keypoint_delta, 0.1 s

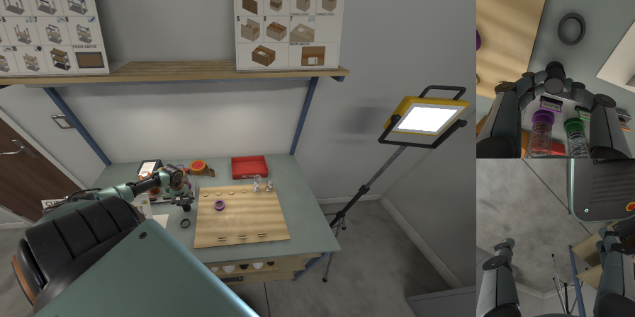R 242 1057 -224, 12 99 9, -79 4 61, 126, tips 0 -75 146, 12 74 147, -12 74 147. L -287 756 455, 0 100 0, -91 0 -41, 24, tips 0 21 145, 12 -20 146, -12 -22 147. Base. Head 35 43. Camera 1682, 0 69 73, 100 0 0

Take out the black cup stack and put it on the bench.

R500500500i500500500 L501509500512500506485500494t500495498i500503499m500506498 B500500500 E499500
